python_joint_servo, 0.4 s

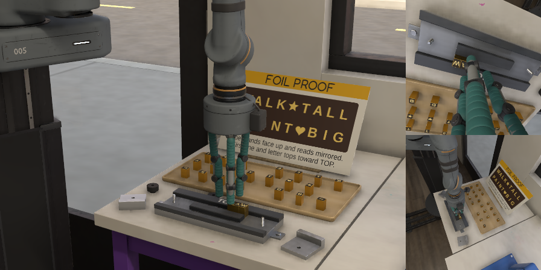R joints -28 -11 62 116 16 1 27, 441 275 59, 0 1 -100, -8 -100 -1, 31. Torso joints 866. Camera 1333 -431 587, -77 55 -34, 58 81 -1
arm.servo_j([-0.495, -0.189, 1.089, 2.024, 0.279, 0.023, 0.473])
arm.gripper.move(0.031)
torso.move(0.866)

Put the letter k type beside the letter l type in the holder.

arm.servo_j([-0.701, -0.144, 1.082, 2.039, 0.206, 0.012, 0.492])
